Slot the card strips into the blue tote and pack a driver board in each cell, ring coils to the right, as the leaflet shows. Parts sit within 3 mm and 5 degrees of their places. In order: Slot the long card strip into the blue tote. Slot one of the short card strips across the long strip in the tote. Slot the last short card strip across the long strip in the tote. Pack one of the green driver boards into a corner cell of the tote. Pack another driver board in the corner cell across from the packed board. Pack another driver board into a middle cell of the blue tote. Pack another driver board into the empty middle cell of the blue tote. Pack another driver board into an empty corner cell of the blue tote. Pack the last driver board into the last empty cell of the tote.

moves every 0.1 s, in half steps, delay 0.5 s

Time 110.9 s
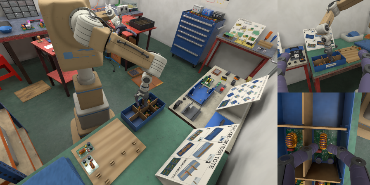C545 R520688405493598483429507570016t500482646i500514645e522583378 L485606504544507411410501456126t500575646i500426647e399606559

R499494499
R499476499
R492456494
R473450473501500499500e507468464
R449454447503500500500t500498500i500502500e501470436
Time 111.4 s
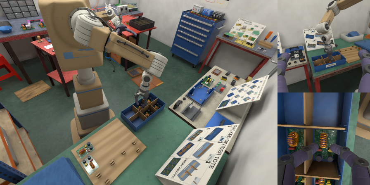C545 R520687405493598483429507570022t500482646i500520647e523581377 L485606504544507411410501456126t500575646i500426647e399606559

R428470425504500499500e491482416
R416486411504502499500t500498500
R414498408504502499500
R414500408506502500500
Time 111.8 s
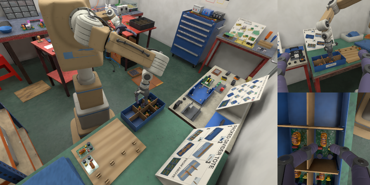C545 R519681404494598483429508570022t500481646i500519646e523579376 L485606504544507411410501456126t500575646i500426647e399606559

R409498407506500500500
R409498407506500497500
R411498408506500497500
R411498411507502499500
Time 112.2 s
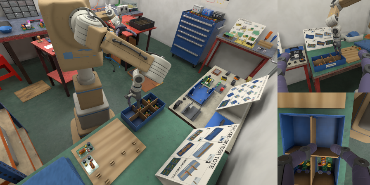C545 R505676389495599486430507571025t500479646i500521646e521575360 L485606504544507411410501456126t500575646i500426647e399606559

R408498408507502499500
R411498408506502497500
R412498407506500497500
R418498407507500496500
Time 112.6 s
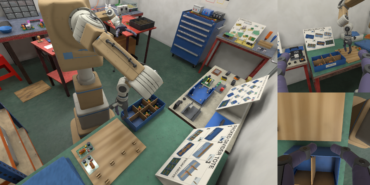C545 R487676370496599490430505571026t500478646i500521646e511575339 L485606504544507411410501456126t500575646i500426647e399606559

R419496409509500495500
R418496407507500493500e483512494
R422502414506498495500e480532496
R430510429506500497500e475538496
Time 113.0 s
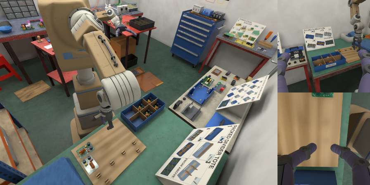C545 R468676351496600493431503572026t500478646i500521646e491567319 L485606504544507411410501456126t500575646i500426647e399606559

R446518449506500497500
R463522469
R482516486
hold
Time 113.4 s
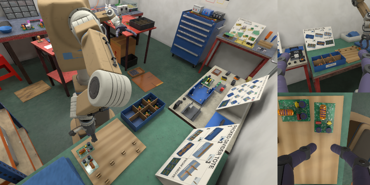C545 R451676333498600497431501573026t500478646i500521646e484564315 L485606504544507411410501456126t500575646i500426647e399606559

hold
hold
R497512500500502500500
R499526499
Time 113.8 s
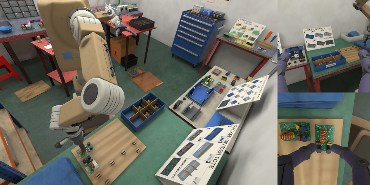C545 R442680323500600500431500572026t500478646i500521646e480571314 L485606504544507411410501456126t500575646i500426647e399606559

R499534499
R499534499
R499530499
R499522501
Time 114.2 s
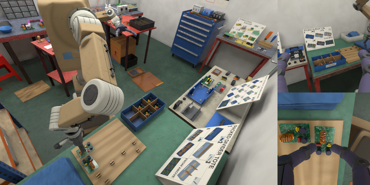C545 R441681323500600500431500572026t500478646i500521646e480572315 L485606504544507411410501456126t500575646i500426647e399606559

R499512501
hold
hold
Rt500505500i500495500
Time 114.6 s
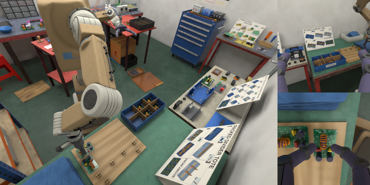C545 R442688323500600500432500573026t500478646i500521646e479577316 L485606504544507411410501456126t500575646i500426647e399606559

R497498500
Rt500505500
Rt500505500i500495500
Rt500505500i500495500
Rt500505500i500495500
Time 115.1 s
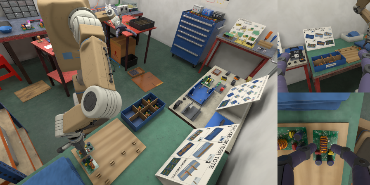C545 R442691323500600500432500573026t500478646i500521646e478579316 L485606504544507411410501456126t500575646i500426647e399606559

Rt500503499i500495498
Rt500508496i500487494
Rt500514493i500479490
Rt500515493i500479490
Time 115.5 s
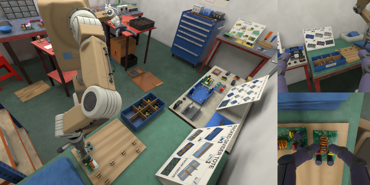C545 R442691323500600500432500573015t500484646i500516646e478580316 L485606504544507411410501456126t500575646i500426647e399606559

Rt500515493i500478490
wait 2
R499480501
R497460500
R497442500
R497432500
R503428503
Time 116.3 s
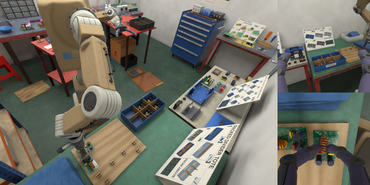C545 R442691323500600500432500573010t500487646i500513646e478580316 L485606504544507411410501456126t500575646i500426647e399606559

R512432510500500500500
R537448529499500501500
R562470547497500503500
R581486559498500504500
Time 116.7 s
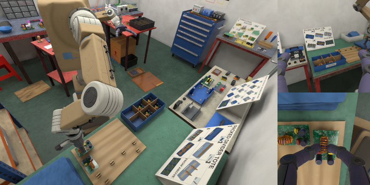C545 R442682323500600500432500573010t500487646i500513646e479574315 L485606504544507411410501456126t500575646i500426647e399606559

R584494562498500504500
R588498563497500506500
R586498565497498506500
R588498563496498504500
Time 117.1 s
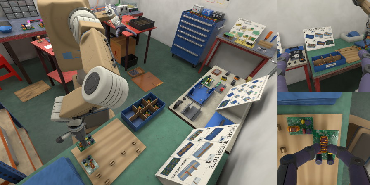C545 R447670327499600498432500573010t500487646i500513646e482562314 L485606504544507411410501456126t500575646i500426647e399606559

R588498561496498504500
R589498562494500505500
R589498562494500505500
R589500562494500505500
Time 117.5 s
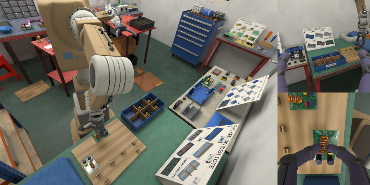C545 R465670339496600496432500573010t500487646i500513646e485552315 L485606504544507411410501456126t500575646i500426647e399606559

R589500562494500505500
R585500563496500504500
R582500563496500504500e557560565
R575498559496498504500e561540569
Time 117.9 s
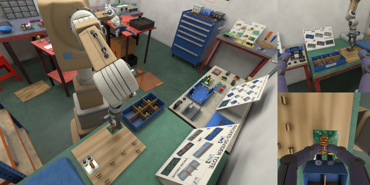C545 R486670353493599493431500572010t500487646i500513646e490562318 L485606504544507411410501456126t500575646i500426647e399606559

R564498550494498503500e554522562
R545502535e540512550
R527504521e527504535
R511502512e515500519
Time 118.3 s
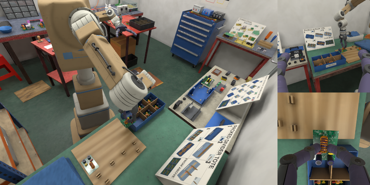C545 R502670364490599491431499572010t500487646i500513646e497573324 L485606504544507411410501456126t500575646i500426647e399606559

R501500504500500500500
hold
hold
R499510499
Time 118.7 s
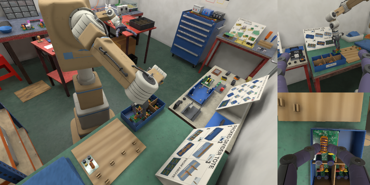C545 R515671373488599488430500571010t500487646i500513646e507579336 L485606504544507411410501456126t500575646i500426647e399606559

R499524499e505504509
R497536497e505508512
R499540499
R497544500
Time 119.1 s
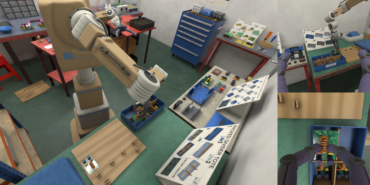C545 R516671374487598488430500571010t500487646i500513646e509579338 L485606504544507411410501456126t500575646i500426647e399606559

R497542500
R497532500
R497520500
R497512500
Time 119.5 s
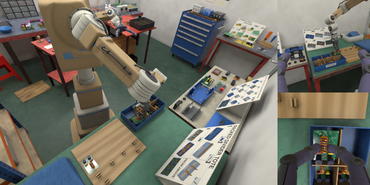C545 R516677373487598488430500571010t500487646i500513646e510580340 L485606504544507411410501456126t500575646i500426647e399606559

R499510501
R499508501
R497508500
R497504500
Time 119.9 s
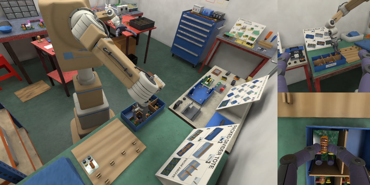C545 R516685373487598488430500571010t500487646i500513646e509584342 L485606504544507411410501456126t500575646i500426647e399606559

R499500499501500501500t500511496i500483493
Rt500504499i500494498
Rt500499500i500501500
Rt500497500i500503500
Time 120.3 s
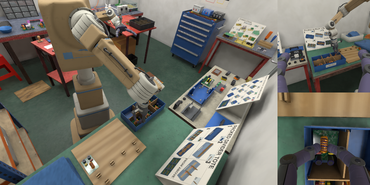C545 R516688373487598488430500571010t500487646i500513646e509586343 L485606504544507411410501456126t500575646i500426647e399606559

Rt500496500i500504500
hold
Rt500497500i500503500
hold
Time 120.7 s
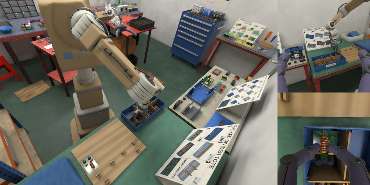C545 R516689373487598488430499571011t500486646i500514647e509586343 L485606504544507411410501456126t500575646i500426647e399606559

Ri500504500
Rt500497500
R497496500
R497490500i500505501
R497484500
R499486501i500505501
R499492501i500501501
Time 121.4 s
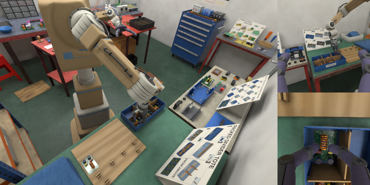C545 R516689373487598488430499571016t500483645i500516646e509586343 L485606504544507411410501456126t500575646i500426647e399606559

Ri500499500
Ri500498500
R497494500t500500501
R497476500
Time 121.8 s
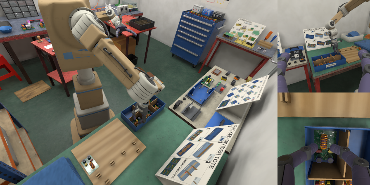C545 R516687373487598488430499571023t500481645i500520646e509585343 L485606504544507411410501456126t500575646i500426647e399606559

R493456495500496500500
R474448472500478497500
R453452445503460494500t500498500i500502500
R431470422504446496500
R419486409506438497500
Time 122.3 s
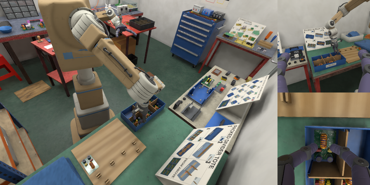C545 R516685373487598488430499571022t500480646i500519647e509584342 L485606504544507411410501456126t500575646i500426647e399606559

R415496404506436497500
R418498404507436496500
R418498404509436498500
R415498401509436498500
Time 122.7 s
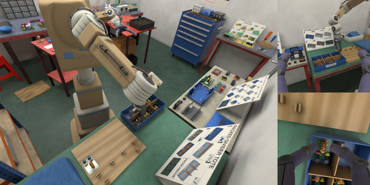C545 R510677366492599488418500557024t500480646i500520647e506578335 L485606504544507410410501456126t500575646i500426647e399606559

R417496400509436498500
R420496400509434498500
R421496402510434499500
R422498403510436499500
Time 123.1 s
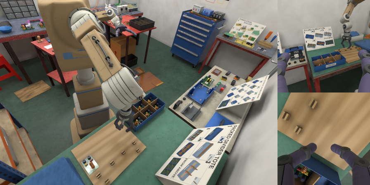C545 R493676347499599489401500515026t500478646i500521647e493566320 L485606504544507411410501456126t500575646i500426647e399606559

R425502409508440500500
R436508423506448500500
R453518445504460502500
R470522468503476500500
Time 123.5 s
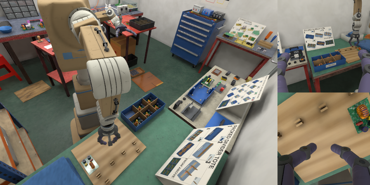C545 R476676327502600495405501469026t500478646i500521647e484553314 L485606504544507411410501456126t500575646i500426647e399606559

R485516487
R493504498499498499500
hold
R497496503500500500500
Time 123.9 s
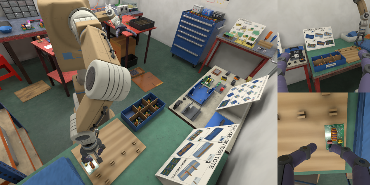C545 R462678310502600501424502435026t500478646i500521647e484556314 L485606504544507411410501456126t500575646i500426647e399606559

R497498500
hold
hold
R496510498499498499500
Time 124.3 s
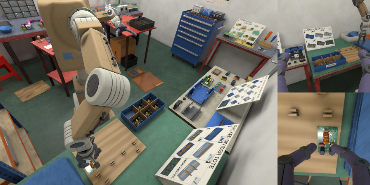C545 R460681307502600502429503429026t500478646i500521647e483562314 L485606504544507411410501456126t500575646i500426647e399606559

R495524494499496499500
R495532494
R496534496
R497530500
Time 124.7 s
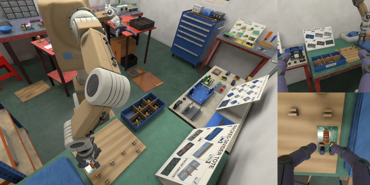C545 R460681307502600502429503429026t500478646i500521647e483562314 L485606504544507411410501456126t500575646i500426647e399606559

R499522501
R497512503
hold
R497498500
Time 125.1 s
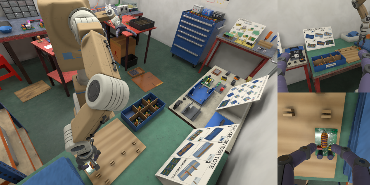C545 R459686306502600502431503428026t500478646i500521647e483567315 L485606504544507411410501456126t500575646i500426647e399606559

Rt500506500i500495500
hold
Rt500506500i500495500
Rt500506500i500495500
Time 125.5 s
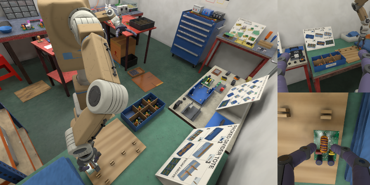C545 R459691306502600502431503428026t500478646i500521647e482572316 L485606504544507411410501456126t500575646i500426647e399606559

Rt500506500i500495500
Rt500501500i500498500
Rt500506497i500491496
Rt500511494i500483492
Rt500516492i500477489
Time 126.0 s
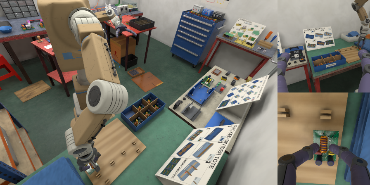C545 R459691306502600502431503428015t500485646i500516647e482573316 L485606504544507411410501456126t500575646i500426647e399606559

hold
hold
R499478501
R499458501
R497440500
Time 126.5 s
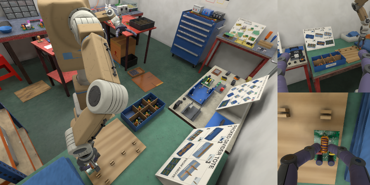C545 R459691306502600502431503428011t500487646i500514646e482573316 L485606504544507411410501456126t500575646i500426647e399606559

R499432501500500500500
R501424507500502500500
R506430519500508500500
R521450546499524499500
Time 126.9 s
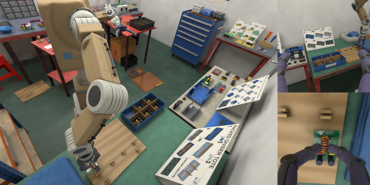C545 R459690306502600502431503428010t500488646i500514646e483571316 L485606504544507411410501456126t500575646i500426647e399606559

R538472574497542497500
R545486591497552497500
R548494600496556496500
R546498598494556497500
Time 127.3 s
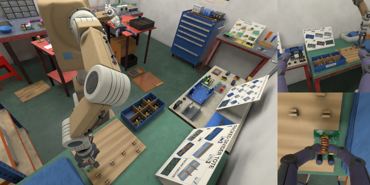C545 R459676306502600501430502428010t500488646i500514646e483558314 L485606504544507411410501456126t500575646i500426647e399606559

R548498603496556498500
R549498601496554501500
R548498600496554501500
R548498600493556501500
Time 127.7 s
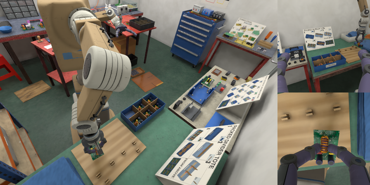C545 R466670319504600498414502448010t500488646i500514646e483547315 L485606504544507411410501456126t500575646i500426647e399606559

R549498599493556501500
R552498596491556502500
R552500596491558502500e578614591
R552500599490558504500e587584607
